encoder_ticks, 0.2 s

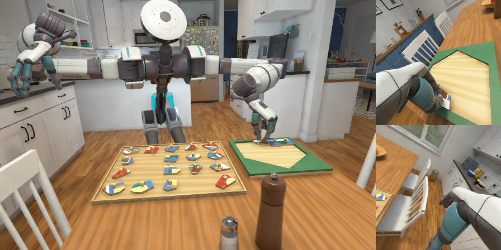R joints 119 99 -56 129 -105 94 -119, 519 -537 313, 0 0 -100, 82 -57 0, 119, tips 21 -14 152, 30 130 154, 6 130 155. L joints 117 68 -91 129 45 -86 93, 660 311 45, -1 0 -100, -87 -49 1, 0, tips 21 -42 153, 24 -70 155, 9 -55 79. Torso joints 290. Base. Camera 1424 -269 407, -91 28 -31, 30 95 -4
3402,3180,1409,3519,854,3112,695,119,21,-14,152,30,130,154,6,130,155,3375,2820,1013,3512,2558,1065,3111,0,21,-42,153,24,-70,155,9,-55,79,290,0,0,2048

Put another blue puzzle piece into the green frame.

3402,3180,1409,3519,854,3112,695,119,21,-14,152,30,130,154,6,130,155,3371,2824,1012,3513,2553,1069,3112,0,22,-51,150,26,-61,152,9,-56,79,290,0,0,2048
